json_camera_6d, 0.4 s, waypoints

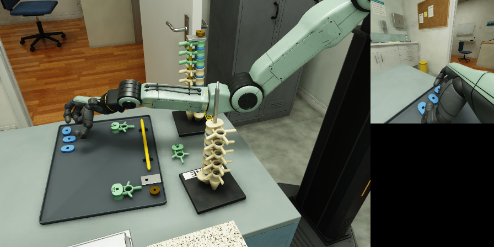R -376 19 980, -55 79 26, -62 -60 51, 28, tips 22 23 129, 22 89 130, 8 52 90, -14 49 80. Base. Camera 686, 0 -80 -60
{"arm": {"position": [-0.376, 0.019, 0.980], "rotation": [-0.557, -0.120, -0.822, -0.619, -0.600, 0.507], "gripper": 0.028, "thumb": [0.022, 0.023, 0.129], "index": [0.022, 0.089, 0.130], "middle": [0.008, 0.052, 0.090], "ring": [-0.014, 0.049, 0.080]}, "base": [0.000, 0.000, 0.000]}

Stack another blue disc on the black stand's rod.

{"arm": {"position": [-0.377, 0.048, 1.002], "rotation": [-0.557, -0.119, -0.822, -0.619, -0.600, 0.507], "gripper": 0.029, "thumb": [0.022, 0.023, 0.129], "index": [0.022, 0.089, 0.130], "middle": [0.008, 0.053, 0.089], "ring": [-0.014, 0.049, 0.079]}, "base": [0.000, 0.000, 0.000]}
